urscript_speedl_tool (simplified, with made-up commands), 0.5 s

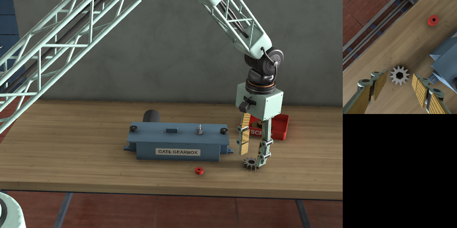R 271 833 1192, 0 100 0, -60 0 80, 69. Base. Camera 884, 0 50 87, 100 -1 0

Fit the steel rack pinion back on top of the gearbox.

speedl(in_tool([0.001, -0.002, 0.036, 0.00, 0.00, 0.00]), a=5)
rq_move(156)
set_base([0.000, 0.000, 0.000])
